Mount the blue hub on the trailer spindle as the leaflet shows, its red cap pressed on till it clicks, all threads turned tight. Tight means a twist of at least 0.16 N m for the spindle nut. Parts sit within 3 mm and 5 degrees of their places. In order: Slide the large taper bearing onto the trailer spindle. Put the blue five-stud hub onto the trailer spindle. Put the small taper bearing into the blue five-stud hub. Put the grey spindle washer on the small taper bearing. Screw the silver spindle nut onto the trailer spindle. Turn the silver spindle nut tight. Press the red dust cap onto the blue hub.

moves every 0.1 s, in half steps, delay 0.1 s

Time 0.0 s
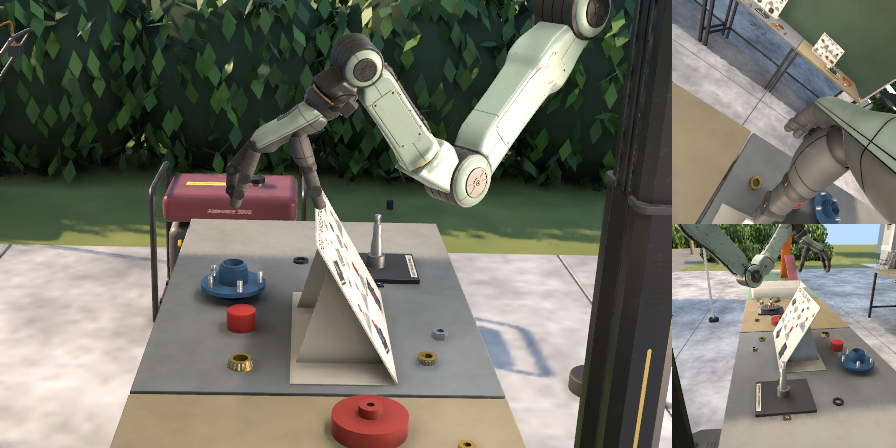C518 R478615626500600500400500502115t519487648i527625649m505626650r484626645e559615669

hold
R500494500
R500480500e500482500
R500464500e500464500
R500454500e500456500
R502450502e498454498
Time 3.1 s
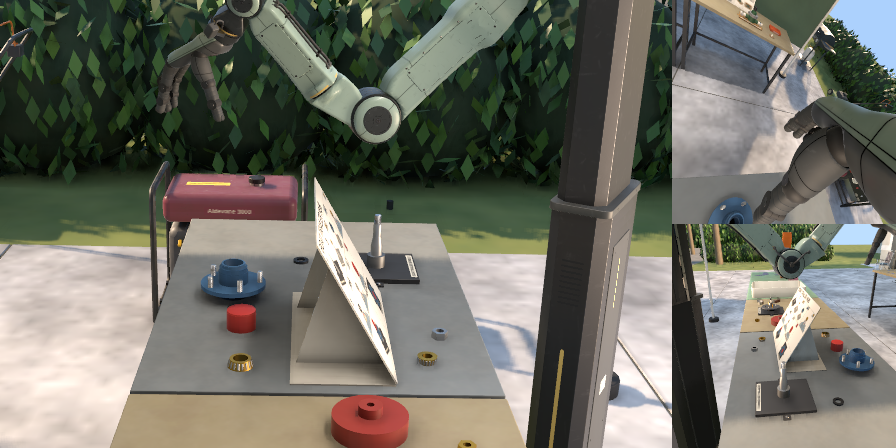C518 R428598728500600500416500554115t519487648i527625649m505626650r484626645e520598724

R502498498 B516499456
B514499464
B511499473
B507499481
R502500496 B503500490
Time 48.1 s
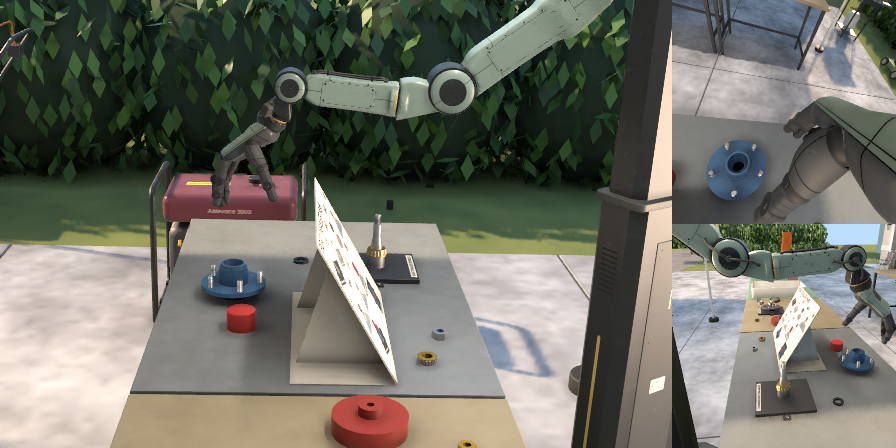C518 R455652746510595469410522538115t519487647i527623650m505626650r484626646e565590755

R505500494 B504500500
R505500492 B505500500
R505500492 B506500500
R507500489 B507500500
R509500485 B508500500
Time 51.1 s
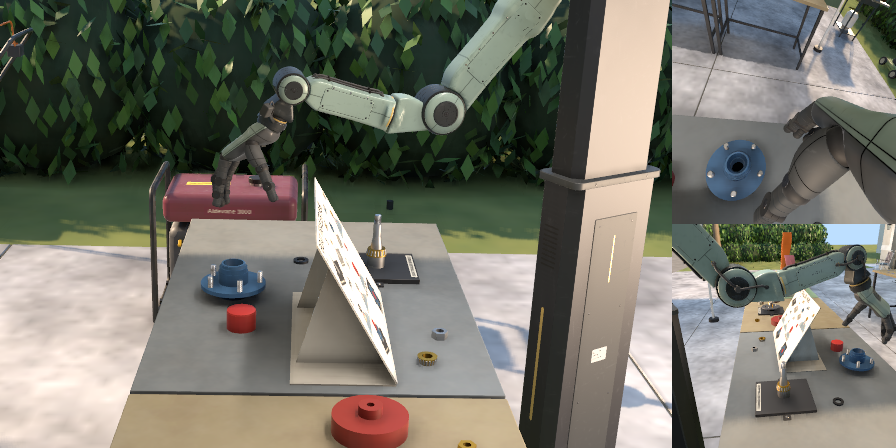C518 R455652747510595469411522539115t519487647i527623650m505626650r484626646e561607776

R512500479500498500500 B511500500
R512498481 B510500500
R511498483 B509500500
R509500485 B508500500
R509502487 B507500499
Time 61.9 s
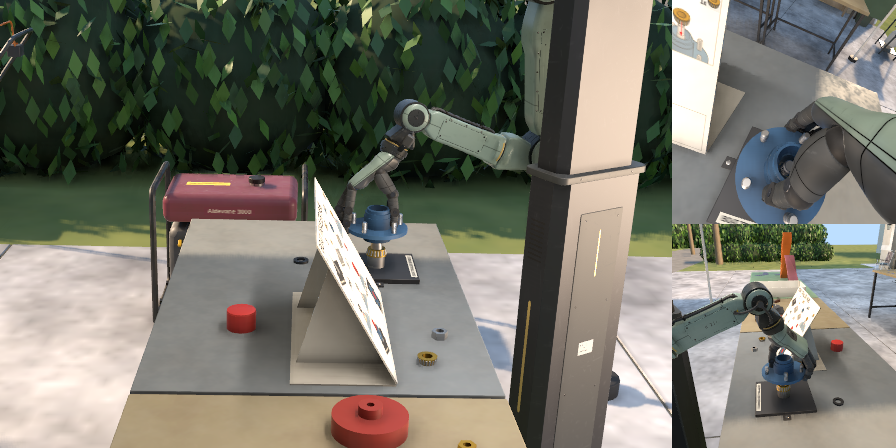C518 R528675769519595474403521508092t519511649i527623650m504622650r483618646e630635800

R502520502
R500514502
R500508502
R500502502
R502498502
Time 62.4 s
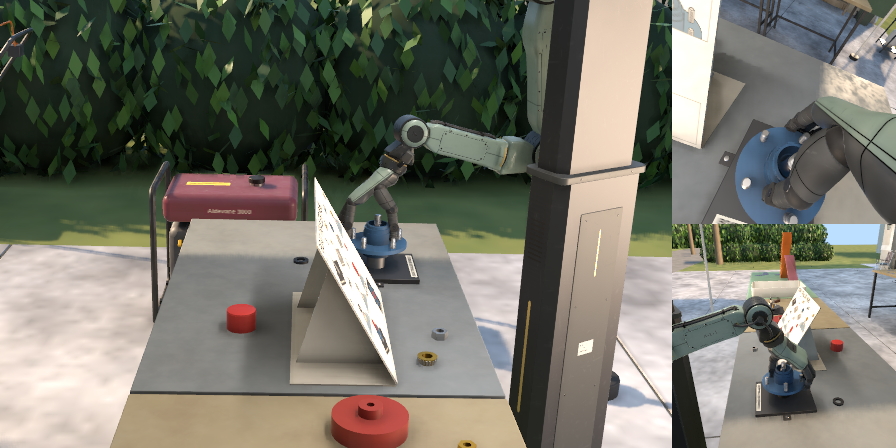C518 R528682769518595474403521508092t520511649i527623650m504622650r483618646e631635800

hold
hold
R502506500500500500500t501523498i500487503m501492501r500498500
Rt500507500i500496501m500498500r500499500
R500502500t500499500i500501500m500501500r500501500
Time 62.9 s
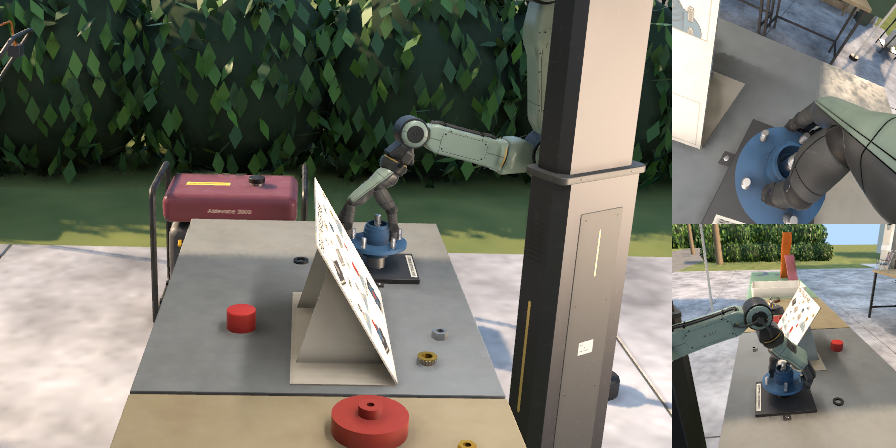C518 R528682769518595473403521508092t520511648i528623650m505622650r483618646e632635800

hold
R496500500i500501500m500501500r500501500
R496498500t500501500r500502500
R496496500t500498500m500503500r500504500
R494494501t500494500r500506500
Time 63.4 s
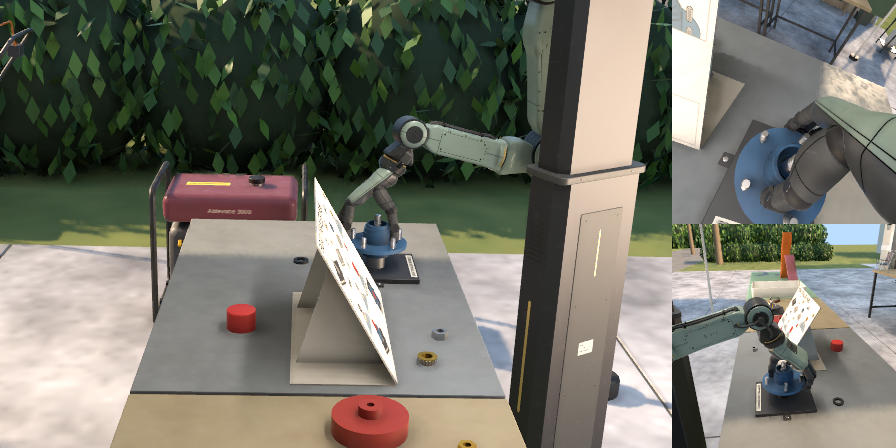C518 R527682769518595474403521508098t520507648i528624650m505624650r483620646e631635800

R492492501t500488500
R494488501t500483499r501503500
R498476500t500485498i500502499
R502458500502498502500t500492499r500501499
R502434498505490506500
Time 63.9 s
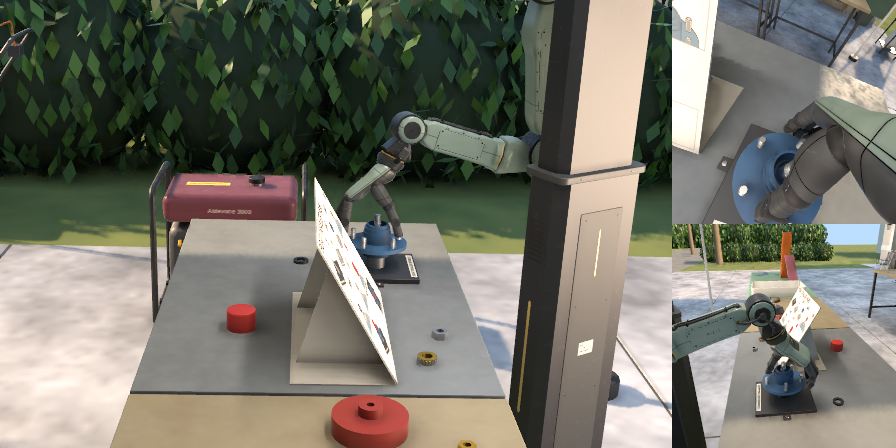C518 R526677769518595474403521508115t519488647i527622650m505626650r484626646e629635800

R502420498509484509500
R500430498511480511500t500501500
R500448496511478511500
R502466498509480509500
R502478500506486505500
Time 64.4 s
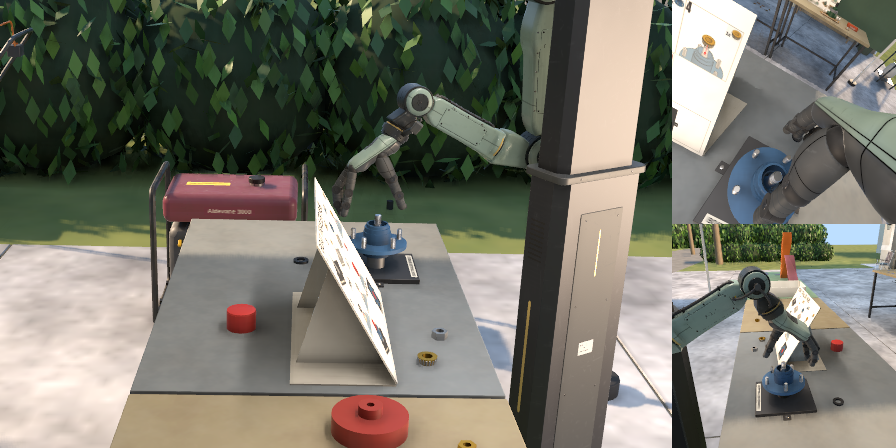C518 R526660769512598485401511493115t520487647i527621650m505626650r483626645e627635800

hold
hold
R500500500500500500500
hold
hold
R500500500
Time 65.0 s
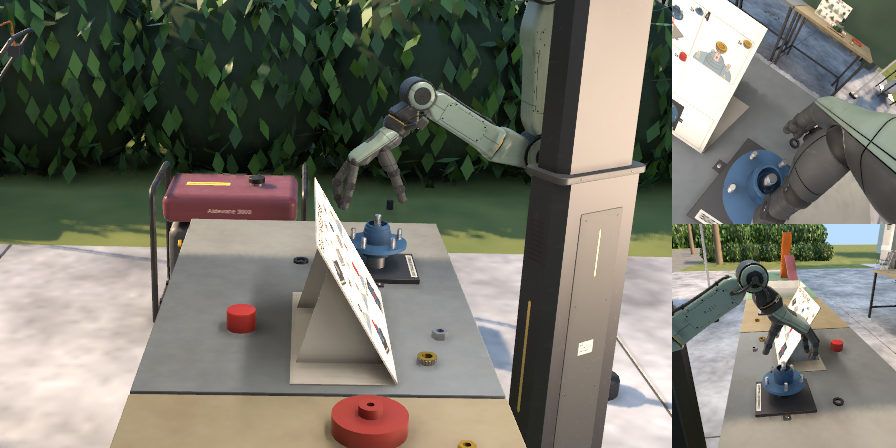C518 R526658769510599488401509489115t519487647i527621650m505626650r483626645e626635800

hold
Ri499505498m501498500
Ri497505498m500477498r500488502
Ri495505498m501449482r500456495
Ri494504498m502437455r502428463
Rm503455451r503440442
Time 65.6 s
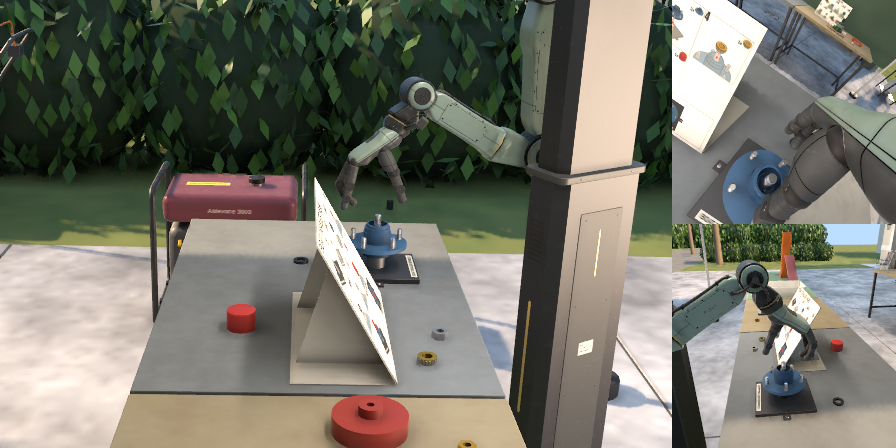C518 R526658769510599488401509489091t520487647i522623649m506572628r484576636e626635800

Rm502481466r503473445
hold
Rm500498492
Rm500500494r500500497
Rm500500496
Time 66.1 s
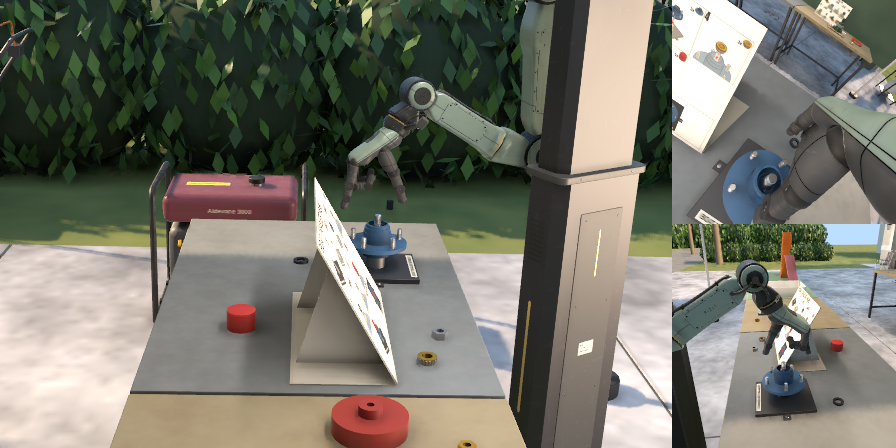C518 R526658769510599488401509489081t519487647i520622650m508552591r487549581e626635800

hold
R501500492500498502500t500509502i499497501
R506500477501494508500t500513501i499493500
R510502459499486514500t500514501i500491500
R517504440498480518500t500512500i500491499
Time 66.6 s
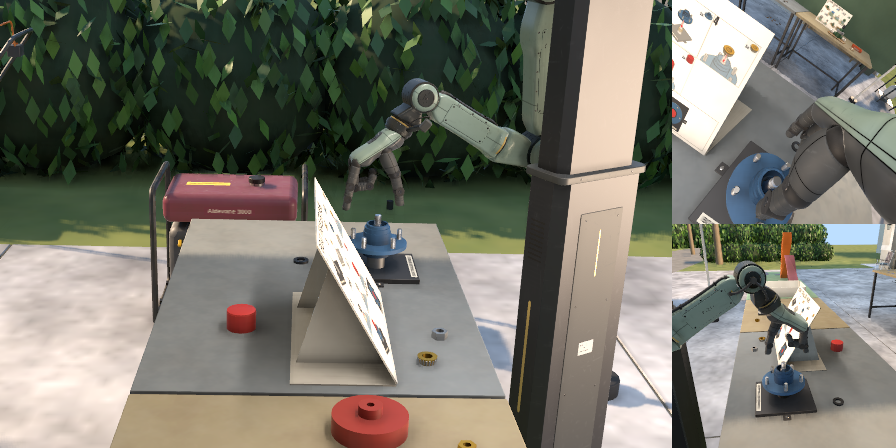C518 R527659764506599488401504484064t520500649i519613650m508552590r487548580e629635801

R520506426498476522500t500510500i500491500
R519506418496472522500t500509498i500491500
R519510414496468518500t500510492i500490494
R518510412495466512500t502511484i501490488
R518512412495466508500t502510483i502491484
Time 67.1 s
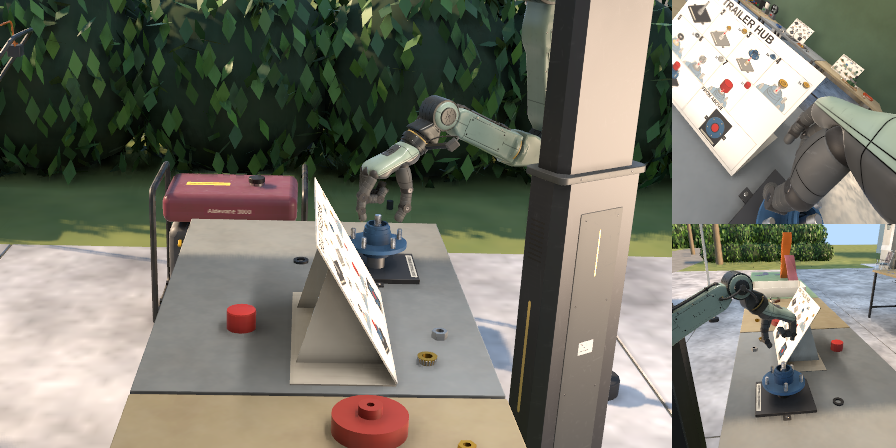C518 R531661742492599486410487458038t520517640i520596644m508552590r487548580e633634807

R516512412494464505500t501504490i501496491
R515514414496464500500t500503495i501496492
R513514419498464496500t501503498i500500501
R511514423499464492500t501507498i500497502m500500498r500500498
R510514427499466488500t500501500i500498498m500500501r499500500
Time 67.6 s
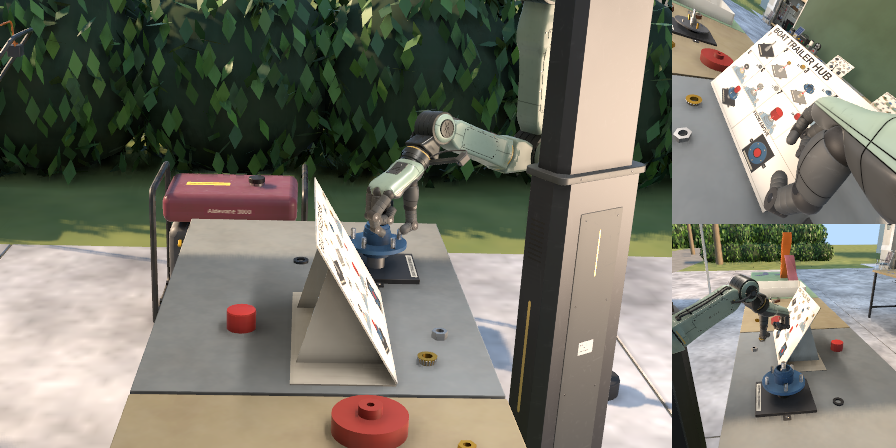C518 R535665719497599483429486431027t522525629i521591634m508552589r487548579e622636802

R510514429499466486500t499501502i501495497m500500499r500500499
R510514429501466486500t500497500i500502498m500500501r500500501
R510516427501468486500i500500499
R510518425501468484500i500501499
R511520417501466484500
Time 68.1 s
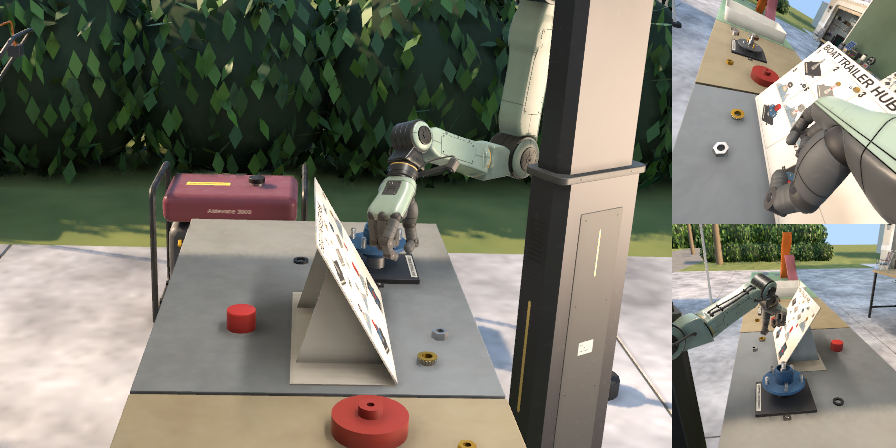C518 R539669699516598486453495412027t522524629i522588631m508552590r487548579e605635788

R512524409501468486500
R514528404501472488500
R516532402501478490500
R518534402499486494500
R518534402498494498500
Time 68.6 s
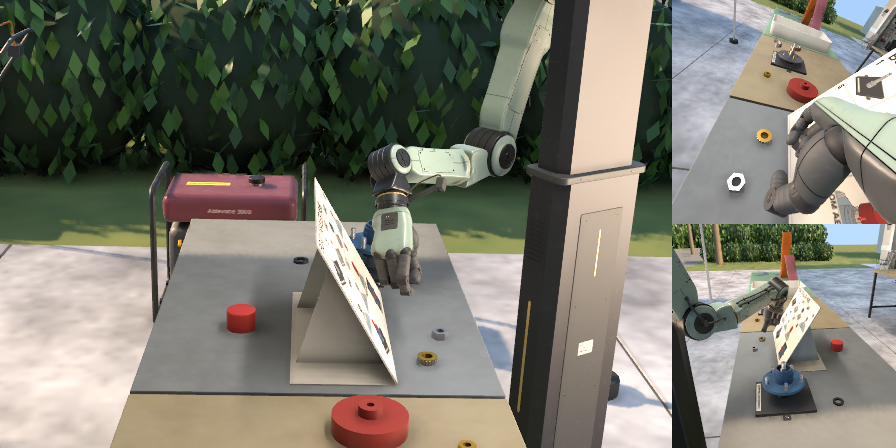C518 R543678673528596494475501403027t522524628i522588630m508552590r487548580e590628769

R518540408498498500500
R517546418
R511546439
R505540467
R501528490
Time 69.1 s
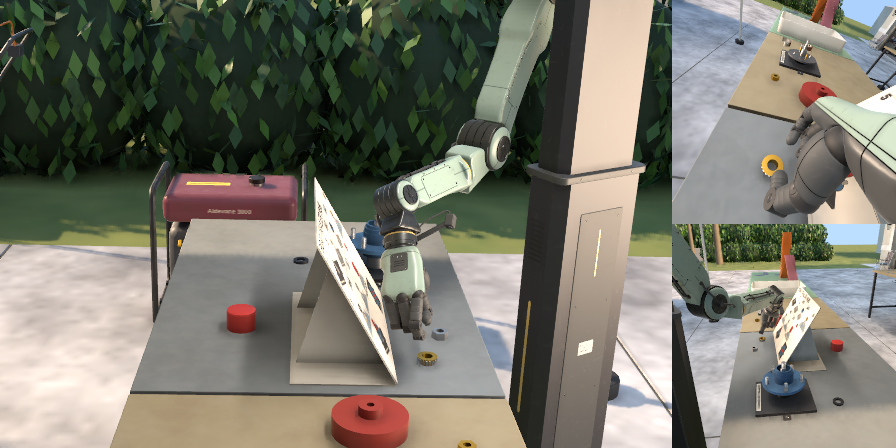C518 R547690654529596494476501403027t522524628i522588630m508552590r487548580e584621755

R500512498
hold
hold
R504518498
R507534493498500500500
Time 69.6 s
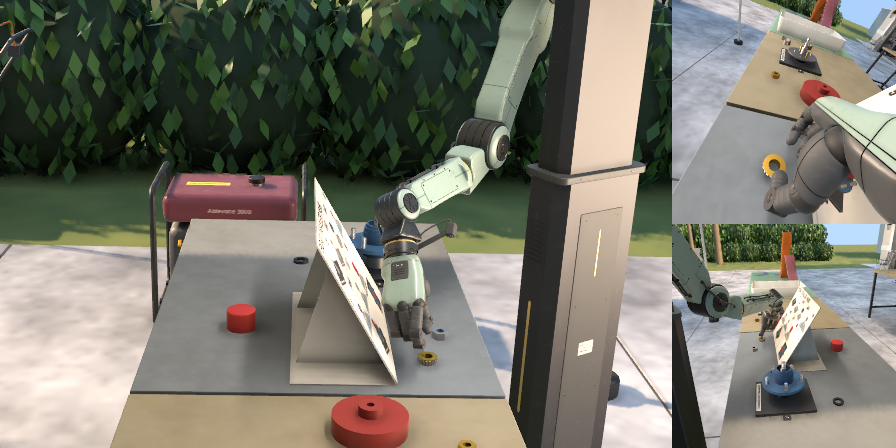C518 R547693654528596493476501403027t522524628i522588630m508552590r487548580e584620755

R509538493
R508532497
R506518499
hold
hold
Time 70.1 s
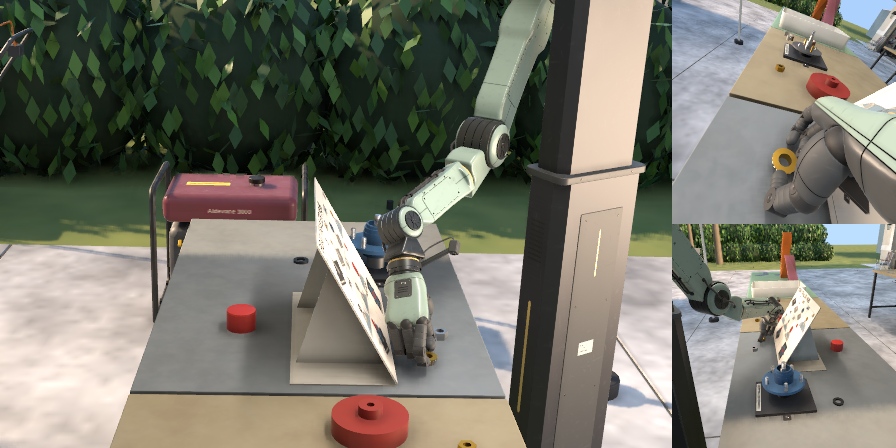C518 R549700652528596493476500403027t522524628i522588630m508552590r487548580e584619753

Rt500502500i500498500
Rt500505500i501495500
hold
Rt500504500i501495500
Ri500495500
Rt500502500i500495500
